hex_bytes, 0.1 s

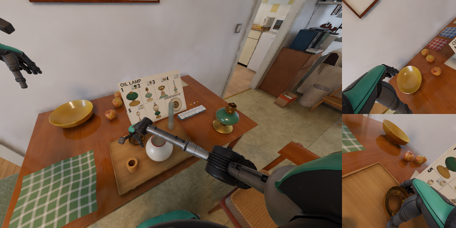R -190 592 398, 1 100 0, -68 0 73, 95, tips 15 -9 124, 21 103 125, 4 98 125, -13 95 121, -28 101 104. L -531 226 425, 0 100 0, 34 0 -94, 96, tips 15 12 123, 21 -106 124, 4 -106 125, -13 -107 122, -28 -104 102. Base. Head -15 41. Camera 627, 1 70 72, 100 -1 0

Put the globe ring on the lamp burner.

80080080080080080016280082C8078007D280D7FF81A7FF80080D8008008147F9800800800800800800000800800800800800800800800800800800800800800800800800800800800
